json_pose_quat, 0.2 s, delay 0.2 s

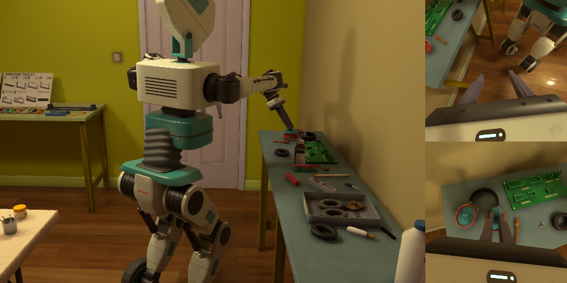R 626 -246 66, 10 -55 -83, -99 -17 0, 14. L 469 129 95, -33 -47 -82, -82 57 0, 72. Base. Camera -1231 -1084 608, 78 55 -30, 58 -81 1
{"right": {"position": [0.626, -0.246, 0.066], "rotation": [0.189, 0.729, -0.618, 0.226], "gripper": 0.014}, "left": {"position": [0.469, 0.129, 0.095], "rotation": [0.266, 0.441, -0.846, 0.141], "gripper": 0.072}, "base": [0.000, 0.000, 0.000]}

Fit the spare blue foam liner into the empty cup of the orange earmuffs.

{"right": {"position": [0.624, -0.246, 0.055], "rotation": [0.188, 0.730, -0.618, 0.225], "gripper": 0.012}, "left": {"position": [0.470, 0.129, 0.095], "gripper": 0.100}}
